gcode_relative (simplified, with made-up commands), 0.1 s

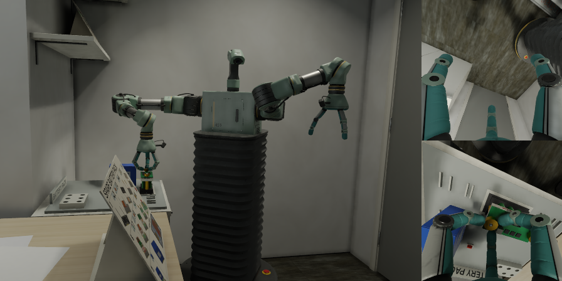R 328 -318 102, 0 0 -100, 91 42 0, 26, tips 0 -21 132, 18 11 132, -18 10 133. L 330 501 334, 0 0 -100, 0 -100 0, 142, tips 0 82 147, 71 -41 147, -71 -41 147. Base. Camera 1740 537 470, -93 -35 -13, -36 93 3

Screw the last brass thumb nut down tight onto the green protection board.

T1 G91 G1 X-0.3 Y-0.5 Z-0.1 A0.0 B0.0 C-12.2 S12.1
T1 M100 (thumb) 0.0 1.1 0.0
T1 M100 (index) -1.1 -0.6 -0.1
T1 M100 (middle) 1.1 -0.5 0.0
